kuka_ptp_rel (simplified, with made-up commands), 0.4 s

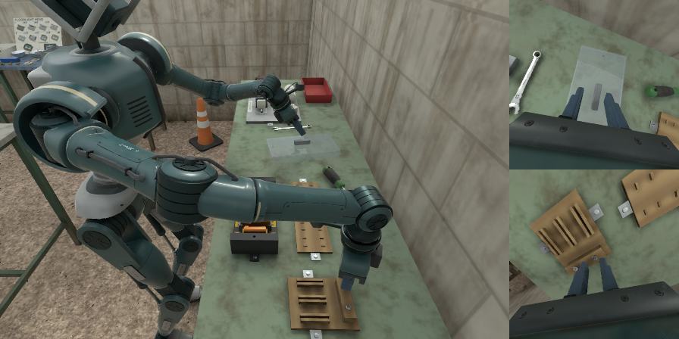R joints 89 33 -109 44 -77 76 -152, 613 -357 64, 0 -1 -100, 32 95 -1, 22. L joints 43 36 -41 103 -152 89 48, 571 236 95, 56 10 -82, 17 -99 -1, 38. Torso joints 452. Camera 437 -706 623, -3 80 -61, 100 3 -2

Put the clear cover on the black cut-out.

R: PTP_REL {A1 0.02, A2 0.02, A3 -0.01, A4 0.05, A5 -0.01, A6 0.00, A7 0.03}
L: PTP_REL {A1 -0.73, A2 -1.63, A3 -1.31, A4 -2.62, A5 -2.16, A6 -3.01, A7 0.56}
